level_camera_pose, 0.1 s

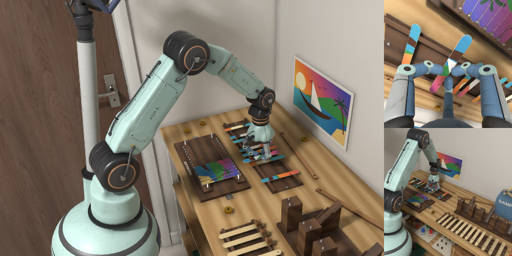R 169 859 1119, 0 100 1, -29 0 96, 17, tips 0 -18 133, 12 9 131, -13 9 132. Base. Camera 1691, -5 54 84, 100 10 0
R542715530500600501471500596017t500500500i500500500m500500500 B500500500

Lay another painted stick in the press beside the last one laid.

R529714532500600500471500596001t500504498i498497499m502498499
